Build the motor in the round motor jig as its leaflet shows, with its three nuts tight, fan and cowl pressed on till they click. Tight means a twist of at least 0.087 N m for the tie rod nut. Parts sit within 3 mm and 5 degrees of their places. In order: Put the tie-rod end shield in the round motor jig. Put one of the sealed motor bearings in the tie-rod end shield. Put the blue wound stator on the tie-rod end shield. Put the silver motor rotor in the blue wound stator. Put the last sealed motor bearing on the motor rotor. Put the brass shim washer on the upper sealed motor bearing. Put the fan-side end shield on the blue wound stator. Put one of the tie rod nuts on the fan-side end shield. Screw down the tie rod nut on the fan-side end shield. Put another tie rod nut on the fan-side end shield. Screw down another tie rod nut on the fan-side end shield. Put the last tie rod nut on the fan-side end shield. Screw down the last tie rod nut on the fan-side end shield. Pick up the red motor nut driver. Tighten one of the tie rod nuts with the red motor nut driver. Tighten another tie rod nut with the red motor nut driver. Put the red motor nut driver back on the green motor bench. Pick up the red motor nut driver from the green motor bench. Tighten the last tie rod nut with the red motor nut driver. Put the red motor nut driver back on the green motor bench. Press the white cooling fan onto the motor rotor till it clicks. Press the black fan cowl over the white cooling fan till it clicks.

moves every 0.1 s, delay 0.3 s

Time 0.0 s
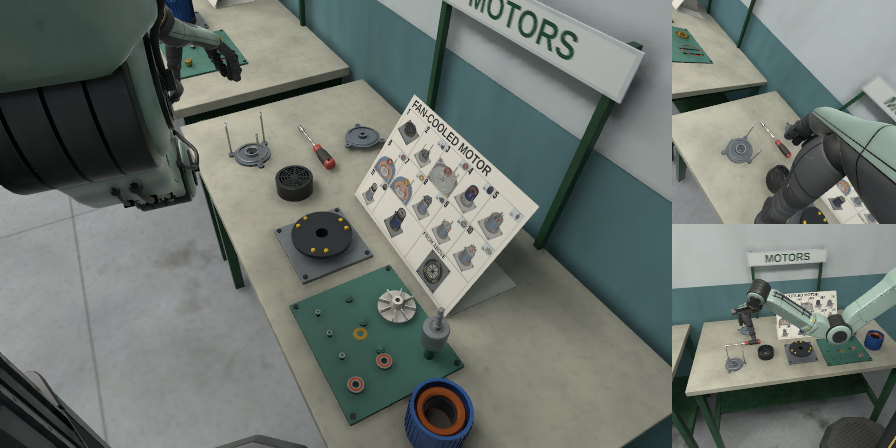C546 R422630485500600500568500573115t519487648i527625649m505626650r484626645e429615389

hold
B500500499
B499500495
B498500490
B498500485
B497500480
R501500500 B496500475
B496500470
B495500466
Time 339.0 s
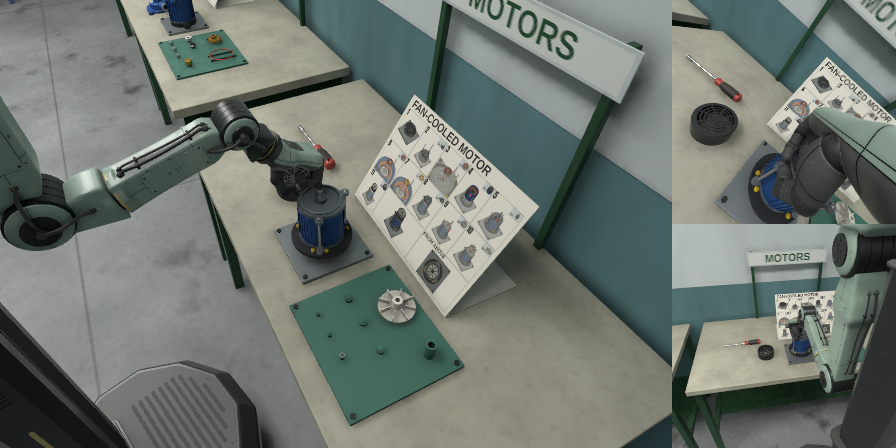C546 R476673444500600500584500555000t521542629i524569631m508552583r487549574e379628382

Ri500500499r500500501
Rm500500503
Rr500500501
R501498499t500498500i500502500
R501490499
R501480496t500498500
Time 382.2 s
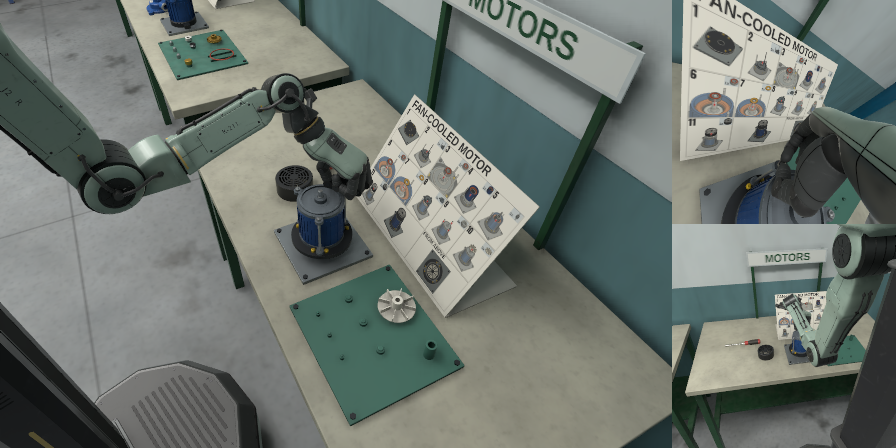C546 R502673441500600501587500450000t523543629i525566631m508552585r487548575e406623402

R500501502499541501500t501509496m500501497r500501498
R501501502500541501500t502510495i502492495r500501498
R501501502500540501500
R502501502500538501500t502511495i502490495m500500498r500501498
R502500502500537501500
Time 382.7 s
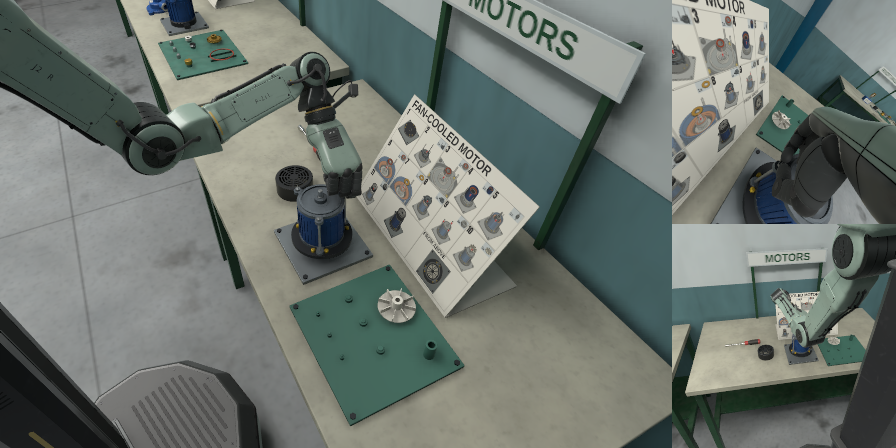C546 R501673442500600500529500404000t522543629i525566631m508553580r487550572e423612417

R503500502500536501500
R503500501500526501500t501506497i501494497
Rt500499500i501500500m500500501r500500501
hold
R502501500501498500500t500498500i500501500
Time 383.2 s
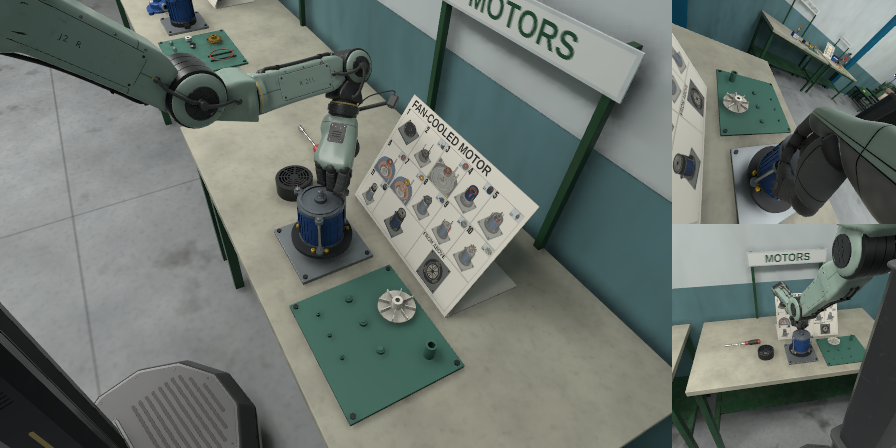C546 R500673443500600499461500408000t522543629i525566632m508553578r487551569e441595426

R501501500501490500500t500498500
R500500500500477500500t500498500i499502499
R499500499500468500500i500502499
R499500499500465500500
R499500499500462500500t501501500i500503500m500499504r500498503
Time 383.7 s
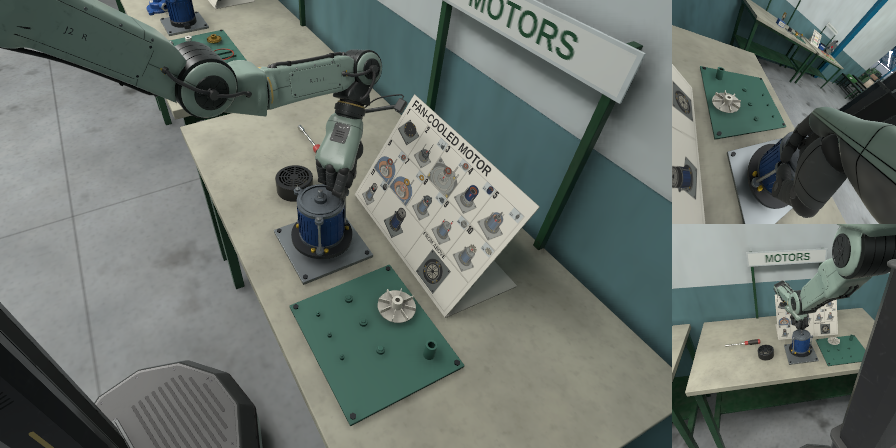C546 R501673443500600500467500406000t522541629i525567632m508553579r487551570e437600424

R500501498500460499500i499502500m500499507r500498505
R501501498500459499500t500501500m500500507r500499506
R501500499500459499500m500500506r500499506
R501500499500459499500m500500503
R501501498500460499500m500500502
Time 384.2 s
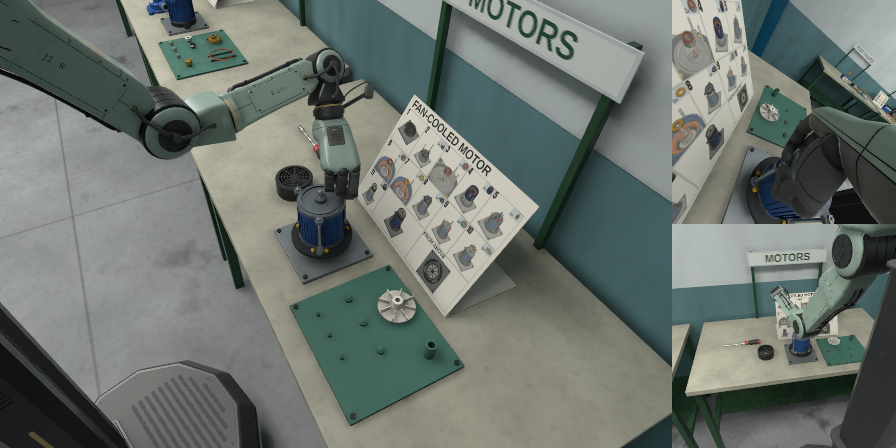C546 R501673442499600500536501407001t522541629i524571631m508552584r487549574e418616414

R501501499501462499500m499500502r500500501
R501500500501463499500
R501500499501465499500m500500501
R501500499501467499500
R501500500501469499500t500501500i500499500r500500501
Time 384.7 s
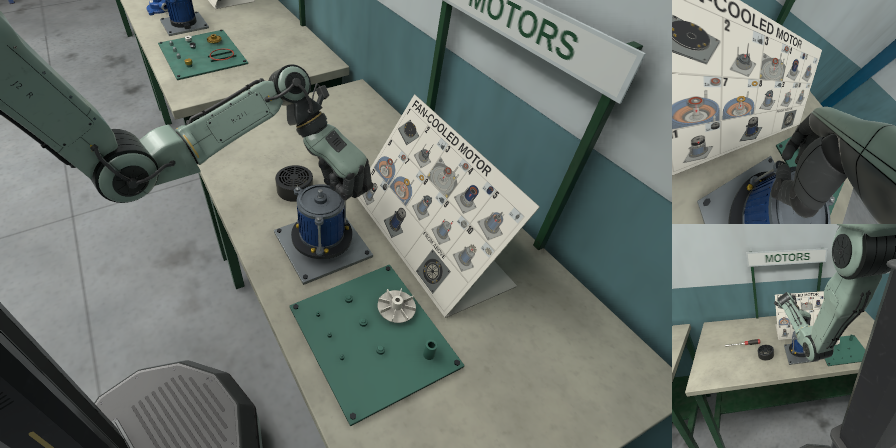C546 R502673442499600500590501456001t522542629i524571631m508552589r487549579e403624399

R501500500501480499500t500504500i500495500
R501501500501493500500t500505500
Rt500501500i501495500
Rt501499500i501495500
Rt501503498i501497498m500500499r500500499
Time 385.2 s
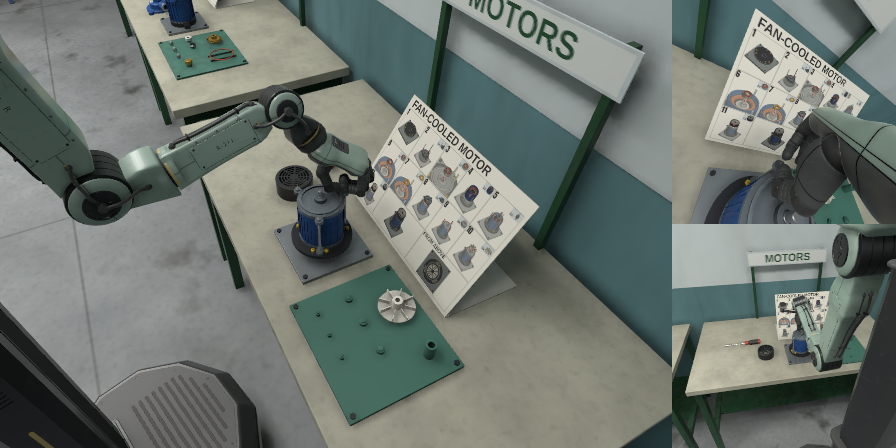C546 R502673442500600500600500505000t522543629i524569631m508552589r487549580e398626393

Rt501508496i501494496m500500496r500500496
Rt502513494i502491494
R500501501500501500500m500500496r500500496
R499501501500502500500m500500496r500500497
R499501501500511500500i501490494m500500496r500500497
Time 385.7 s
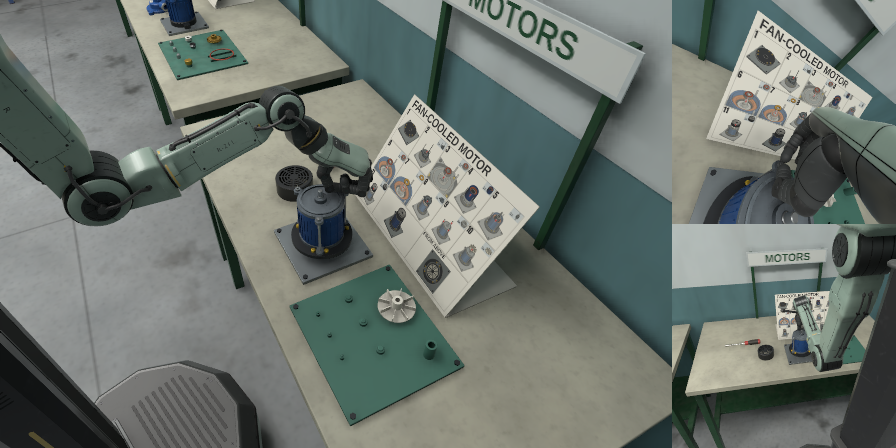C546 R502673442500600500600500505000t522543629i525566631m508552587r487549578e398626393

R499501501500523500500m500500496r500500497
R499501502500530500500m500500496r500501497
R499501502499533500500
R499501502499535500500m500500496r500501497
R500501502500537500500
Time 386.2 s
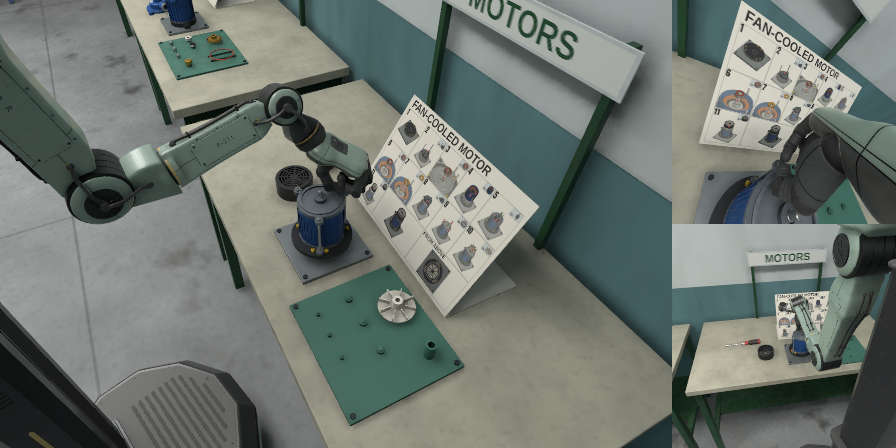C546 R502673441500600501598500481000t522544629i525566631m508552581r487549573e400625397

R500501502500540501500m500501498r500501497
R500501502500542501500
R501501502499542501500
R501501503499542501500
R501501502499539501500t501510495i501491495m500501499r500501500
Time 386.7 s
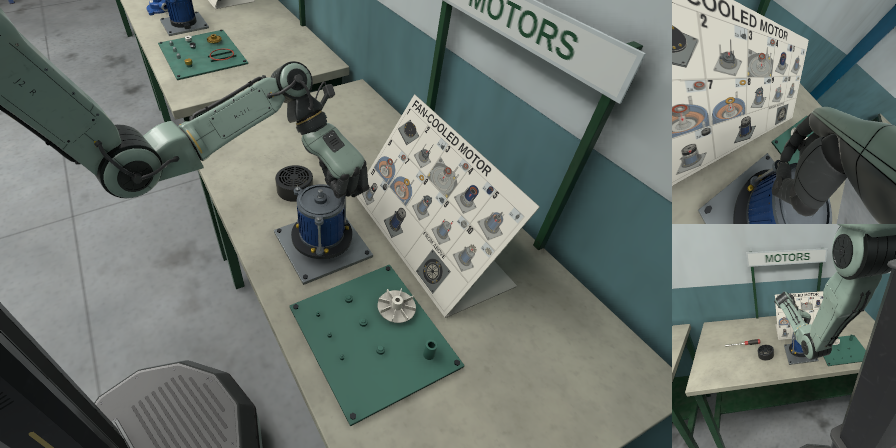C546 R501673442500600501563501422000t522544629i525567631m508553576r487550568e413619410

R502501501500524501500t500504498i500496498m500501500
Rt500499500i501500500m500499500r500499500
R501501500500500500500i501501500m500499501r500499500
R501501500500496500500t501498500i500501500
R501501500500483500500i500502500
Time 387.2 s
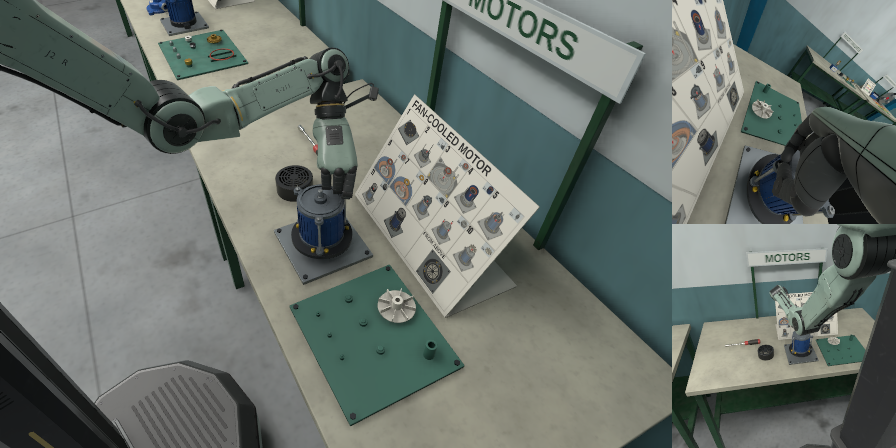C546 R501673442500600500507500400000t521544629i525567631m508554576r487552568e427609420

R501500499500469500500t500497500i499502500
R500499499500461500500t500499500i499503500m500500502r500500502
R500499498500458500500m500500504r500499503
R501500498500458499500t501501500m500500507r500499506
R501500499501459499500m500500507r500499507
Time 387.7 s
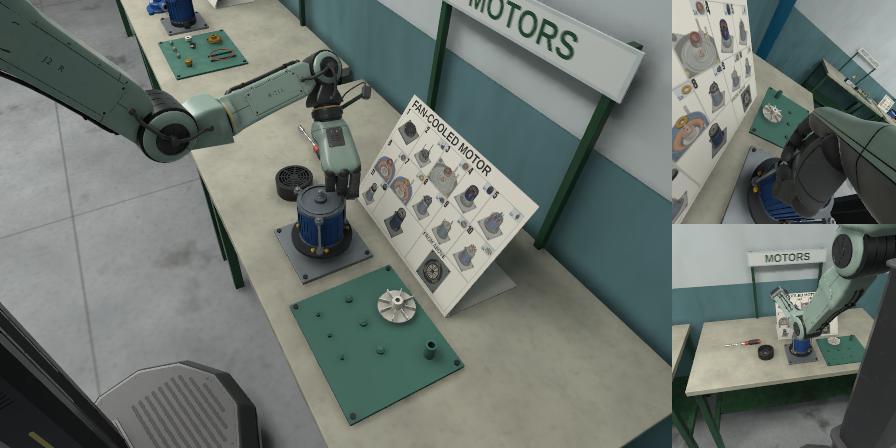C546 R501673442499600500539501408001t522541629i525569631m508553577r487551568e417616413

R501500500501468499500t500504500i500496500m500500509r500499509
R501500499500485499500t500505500i501494500r500499506
R500500500500498499500t500505500
R500501500t500500499
R500501500500510500500t501503497i501496497m500500499r500500499
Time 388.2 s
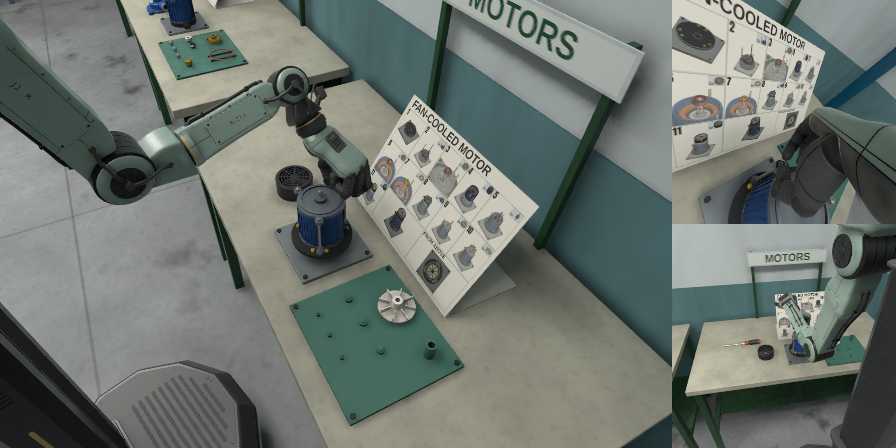C546 R502673442499600500588501453000t522543629i524569631m508552587r487549578e404623401

R500501500500525500500m500500497r500500497
R499501501500536500500t501505498i501496497m500500496
R499501502500541500500t501506498i501495498m500500496r500500497
R500500502500542500500t501507498m500500496r500501497
R500500502500542501500i501494497m500500497r500501497
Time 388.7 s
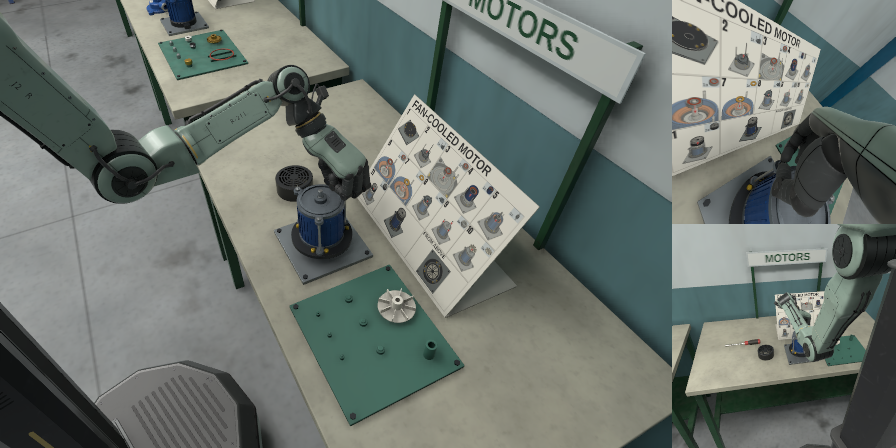C546 R501673442500600500574500433000t522543628i525566631m508553588r487548578e410620407

R501500502499539501500t501506498
R501500501499524501500t500502499i500498499m500500501r500499501
Rt500499500i500500499m500500502r500499502
R501501500500500501500i500501500
R501501500500496500500t501498500
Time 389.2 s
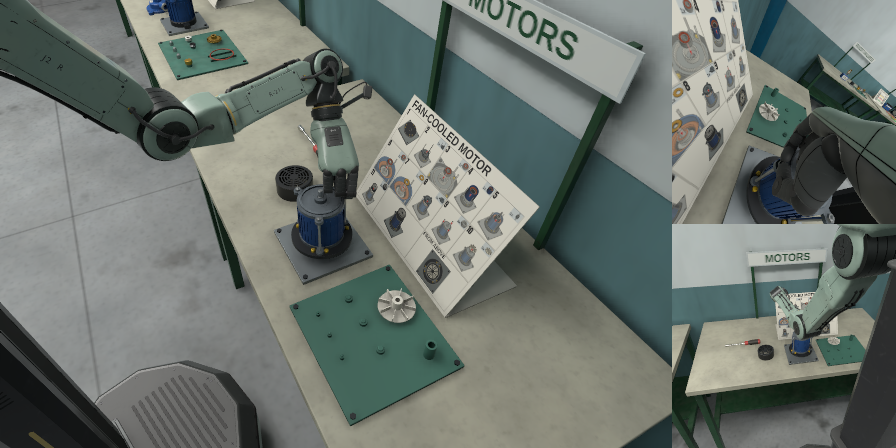C546 R501673442500600500510500400000t522544629i525567631m508553583r487549574e426609420

R501500499500483500500i500502500
R500500499500468500500t500498500i500502500
R500500499501460500500t500499500i500503500m500500502r500500502
R500500498501458500500t500500499i499502500m500500503
R501500498500459499500t500501500m500500503r500500503
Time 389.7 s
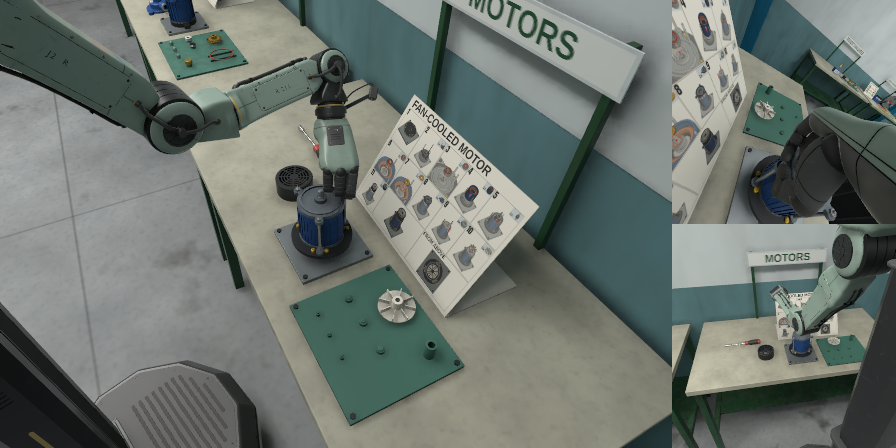C546 R501673442499600500525500403000t522542629i525568631m508553585r487548576e421613416

R501500498500459499500m500500503
R501500499500467499500t500504501i500496500r500500502
R501500500501484499500t500505500i501495500
R500500500501497499500t500500499i501495500
Rt500499499i501495500
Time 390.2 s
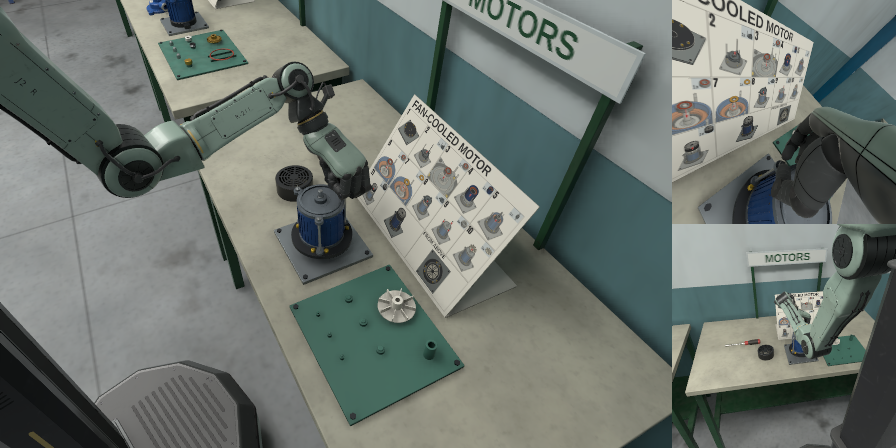C546 R501673442499600499585501448001t522542629i524571631m508553589r487548579e405623402

Rt500503498i500497498m500500499r500500499
Rt501505498i501496497m500500497r500500497
Rt501507498i501496497m500500496r500500496
Rt501507497i501495497m500500496
Rt501507497i501494497m500500496r500500497
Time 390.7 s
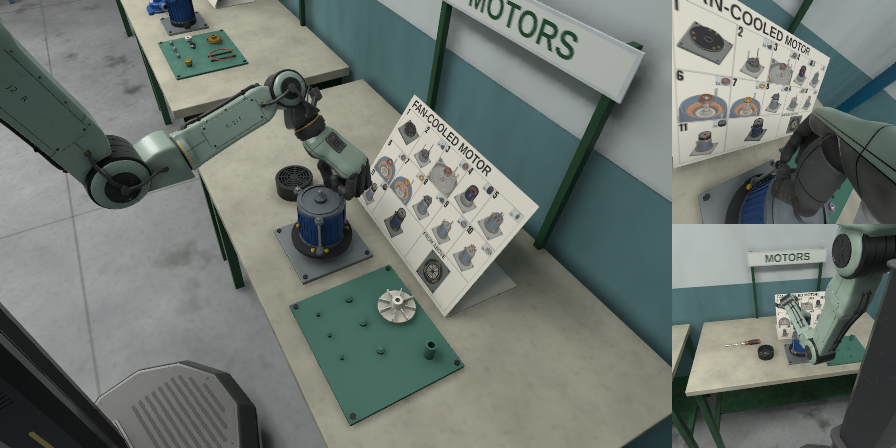C546 R502673442500600500589500454000t522542629i525566631m508553589r487548579e404624401

R500500501500508500500t501507497i501493496m500500496r500501497
R499500501500524500500
R499501501500536500500t501509496i501492495m500500497r500501497
R499501502500541500500
R500500502499542501500t501510496i502491495m500500497r500501497
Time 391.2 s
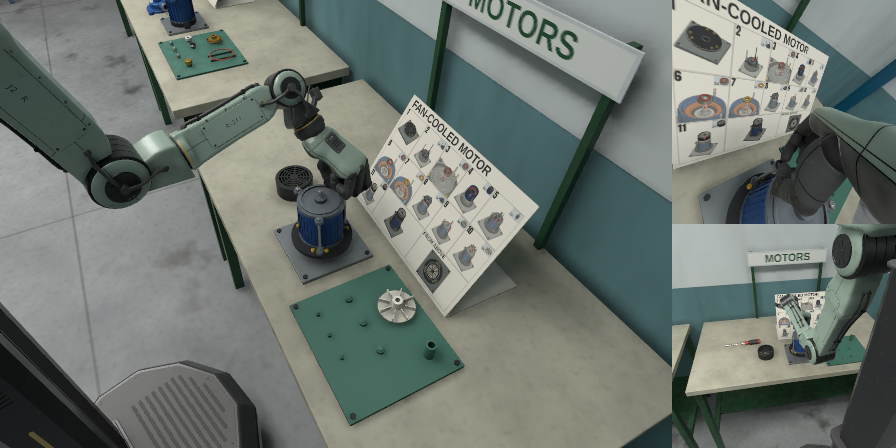C546 R501673442500600500584500445000t522544629i525567631m508553582r487549574e407622404

R500500501499542501500
R500500501500540501500t501509496
R501500501500526501500t500504498i500496498m500500501
Rt500499500i499500500r500499501
Ri499501500
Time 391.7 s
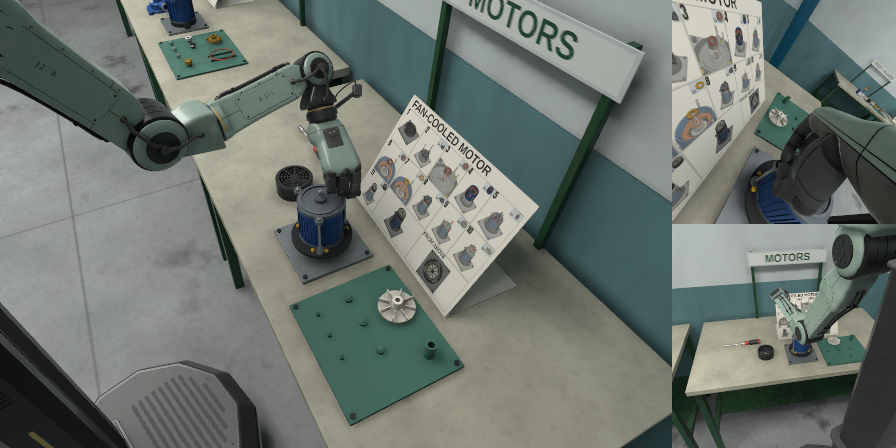C546 R500673442501600500522500403000t522544629i526567631m508553579r487550570e424611418

R500500500500497500500t500498500
R500501500500484500500t500498500i499502500
R500501499500469500500i499503500m500500504r500500503
R500500498500461500500m500499505r500499505
R500499498500459500500
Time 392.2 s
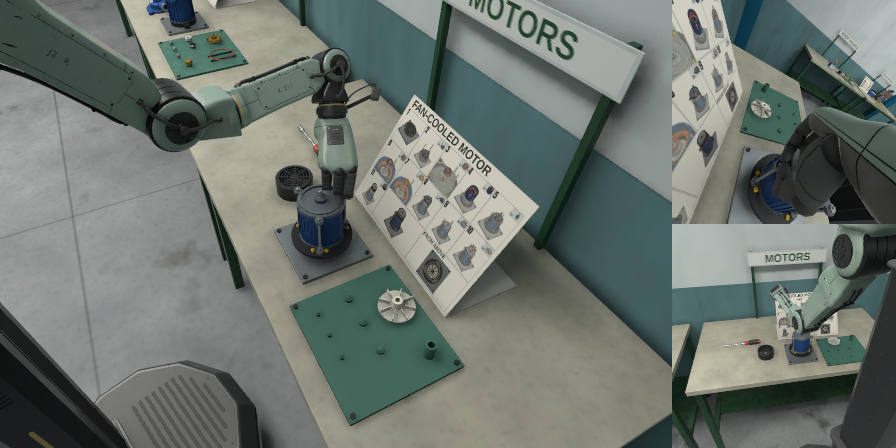C546 R501673443500600500512500401000t522543629i525568631m508553580r487549571e424611418

R501499498500459499500m500499504r500500504
R502500498500459499500m500500503r500500503
R502500499501466499500t501504500i501496499m499501505r500500504
R500500500501483499500t501505500i501494500
R500500500
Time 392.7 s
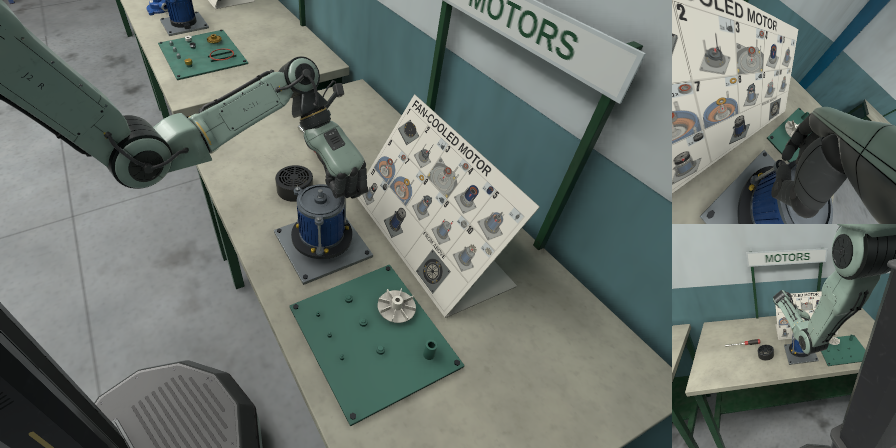C546 R501673442499600499576500435001t522542629i524571631m508552586r487549577e407622404

R500501500500502499500t500499500i500495500
R500501500500509500500t500503498i500497498m500500499r500500499
R500502501500523500500t501508495i501493495m500500496r500500497
R499501501500536500500t501512493i502490493r500500496
R499501502500541500500t502512494m500500496
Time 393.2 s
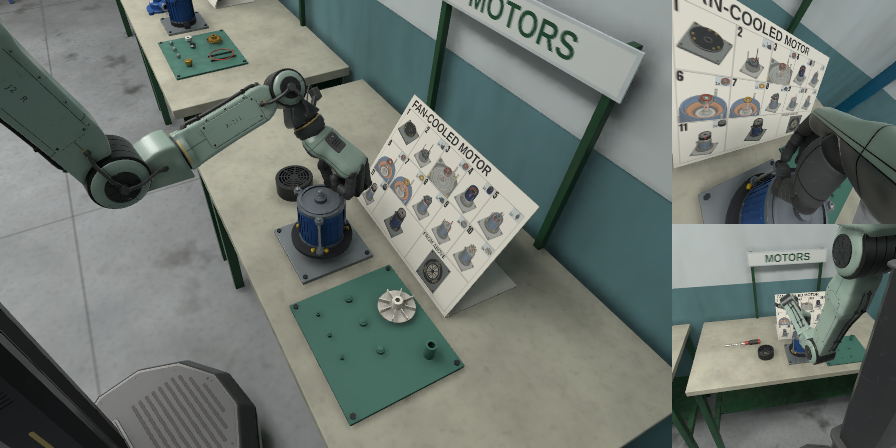C546 R501673442500600500587500451000t522543629i525566632m508553589r487548580e405623402

R500501502500542501500m500500496r500500497
R500500502500542501500i502489494r500500497
R500500502499540501500t501510495i502491495m500500497
R501500501499526501500t501504498i501496498m500500501r500500501
Rt500499500i500501500m500500502
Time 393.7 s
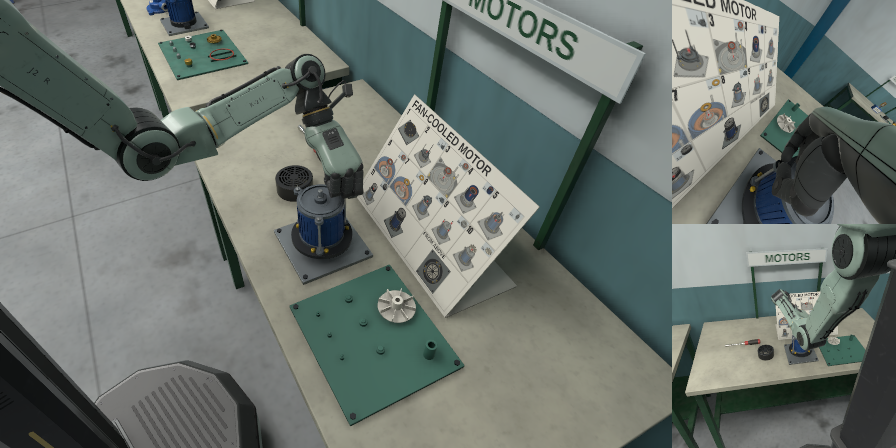C546 R501673442500600501536501407000t522544629i525567631m508553583r487549575e421613416

R501500500500500500500r500500502
R501500500500496500500
R500501499500484500500t500498500i499503500m500500501r500500501
R500501499501470500500m500500503r500500502
R500500499501461500500t500499500r500500503
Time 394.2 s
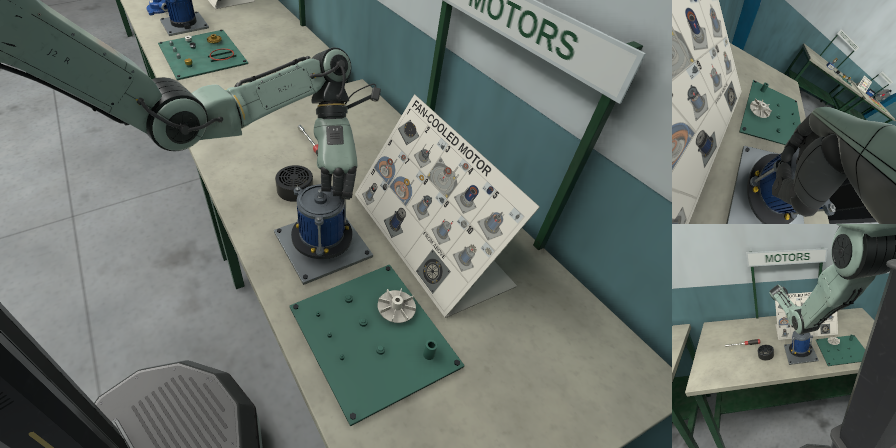C546 R501673442500600500508500400000t522543629i525568631m508553584r487549575e426609420

R500499498500458500500m500500503
R501500498500458499500m500500502r500500502
R502500499500459499500m500500502
R501500499500467499500t500503500i500497500m500500502r500500501
R500500499501483499500t500505500i501494500
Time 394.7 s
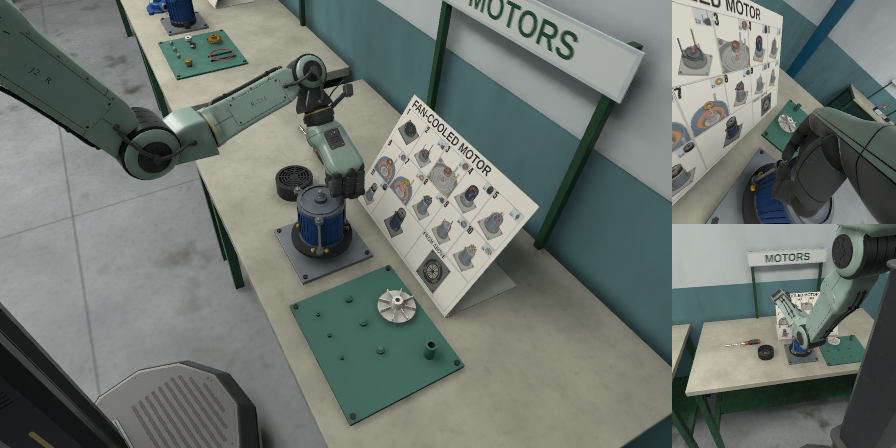C546 R501673442499600500565501424001t522542629i524571631m508552587r487548578e410621407

R500500500t500505500
Rt500499500i501494500
Rt501503498i501496497m500500499
Rm500500497r500500498
Rr500500497
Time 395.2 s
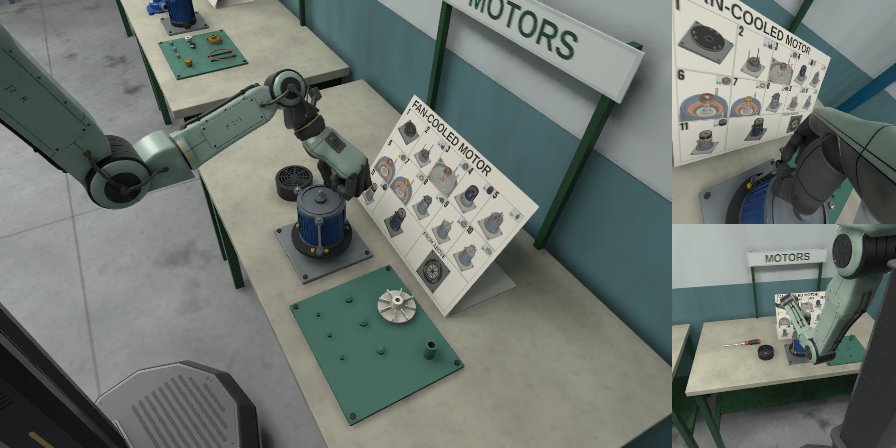C546 R501673442500600500589500454000t522544630i525567632m508552589r487548580e404624401

Rt501505497m500500496r500500496
Rt501506497i501495497m500500496r500500497
R500500501500507500500i501494497r500501497
R500500501500522500500t501507497i501493497m500500497r500501497
R499500501499535500500
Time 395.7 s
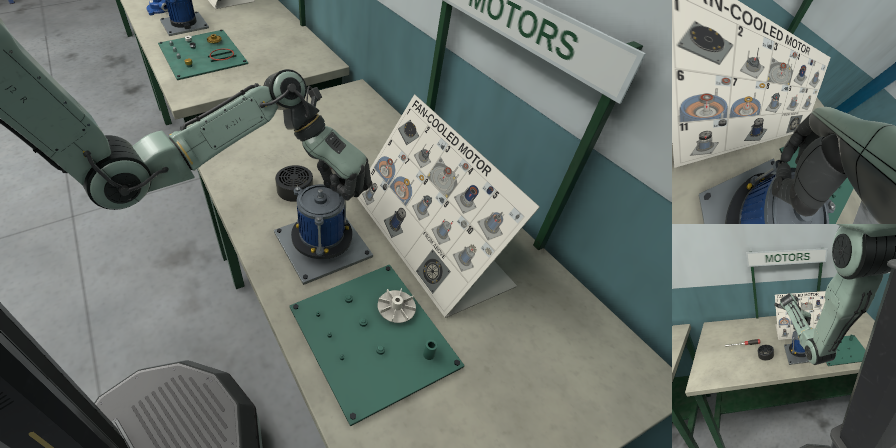C546 R501673442500600500589500454000t522544629i525567631m508552585r487549576e404624401

R499500502499541500500t501508496i501492496m500501497r500501497
R500501502499542500500
R500500502500542501500
R500500502500541501500t502509496m500500498r500500499
R500500501499528501500t501504498i501496498m500500499
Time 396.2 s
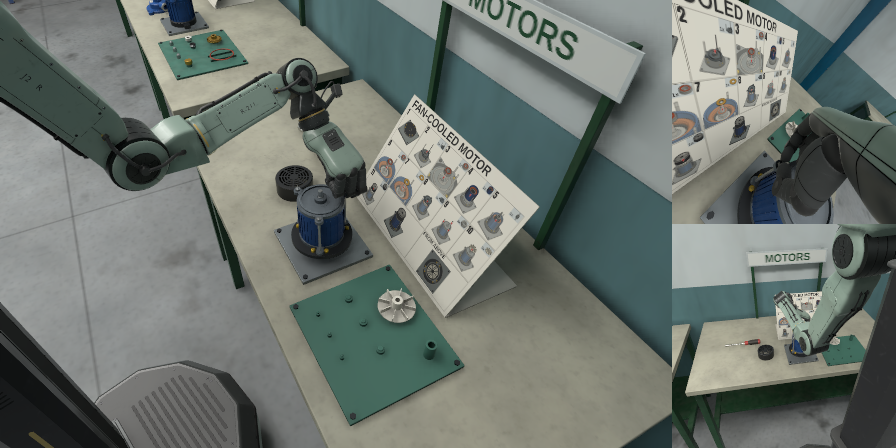C546 R501673442500600500553500415000t522544629i525567631m508553581r487550572e416617413

Rt500499500i501500500m500500501r500500501
R501500500i500501500r500500501
R501500500501498500500t500498500
R501500500500486500500i499502500
R500501499500470500500t500498500i499502500
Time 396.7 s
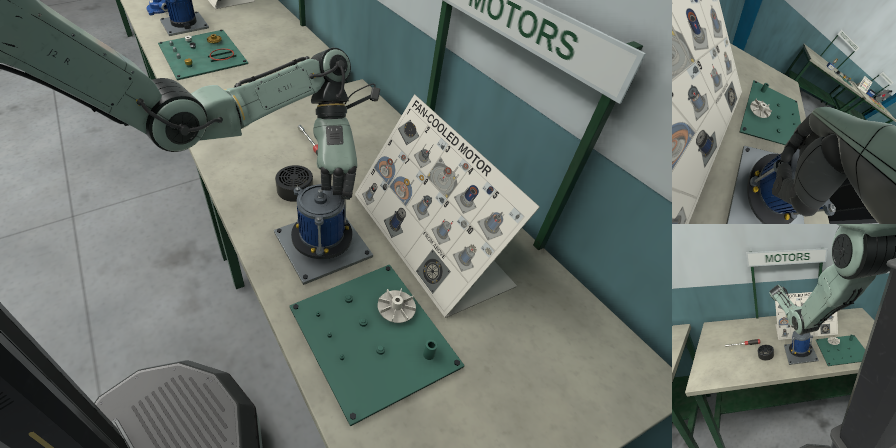C546 R501673443500600500507500400000t522544629i525567631m508553580r487550571e427608420

R500500498500461500500t500499500i499503500m500500503r500499503
R500500498500459500500r500499504
R500500498500459499500r500499505
R501500498500459499500t500501500i500500499m500500503r500499504
R502500499500465499500t501503500i501496499m500499506r500499504
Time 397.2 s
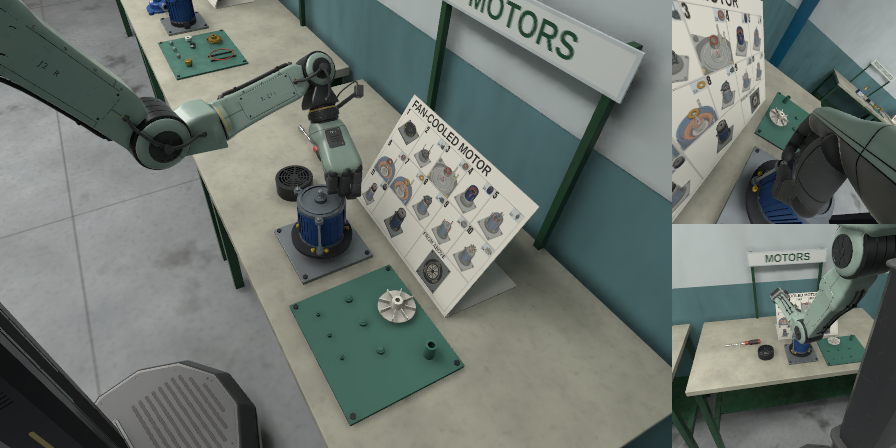C546 R501673442499600500551501414001t522542629i524570631m508553582r487550573e414618411

R501500500501481499500t501505500i501494500
Rt500505500r500500502
R500500500500502499500t500499500i500495500
R500501500500508500500t500502498i500497498
R499501500500522500500t501507496i501493495m500500497r500500497
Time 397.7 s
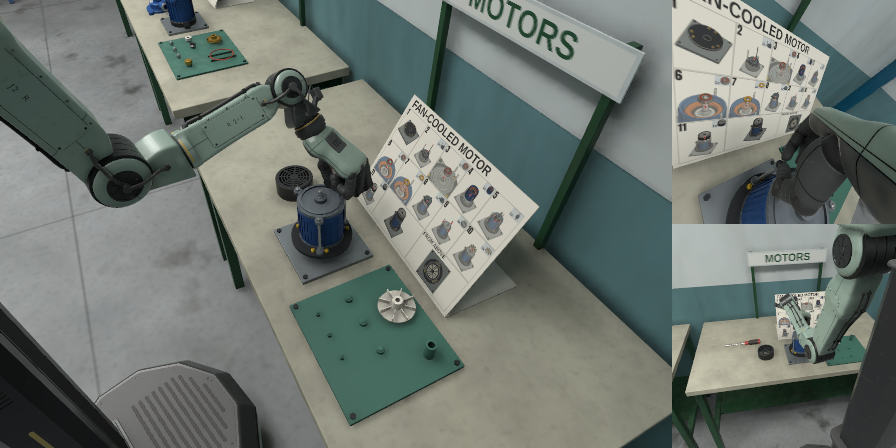C546 R501673442500600500589500454000t522544629i525567631m508552589r487548579e404624401

R498501500500534500500t502511494i502490493m500500496
R499501501500540500500t501512494r500500496
R499500502500542501500i502489493m500500496r500500496
R499500502500541501500m500500496
R500500501499540501500t501510495i502490494m500500497r500500497
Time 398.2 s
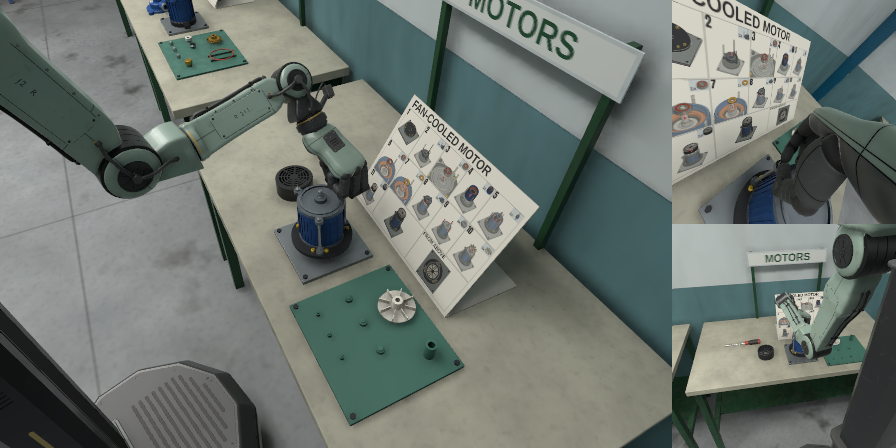C546 R501673442500600500565500424000t522543629i525567631m508552586r487548577e413619410

R500500501499527501500t501505498i501495498m500500501r500501500
Rt501500500i500501500m500500503r500500502
Rt500499500
R501500500501497500500i500501500
R501500500501486500500t500498500i500502500
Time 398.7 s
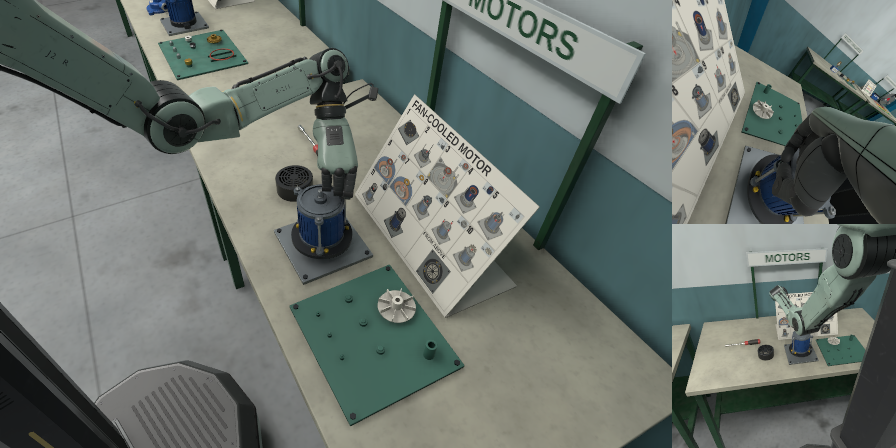C546 R501673443500600499507499400000t522544629i524567631m508552583r487549573e427609420

R500501499500471500500t500498500i500503500m500500502r500500502
R500500498500461500500t500499500m500500503r500500503
R500499498500458500500r500500503
R501500498500458499500m500500503r500500502
R501501499500459499500r500500502
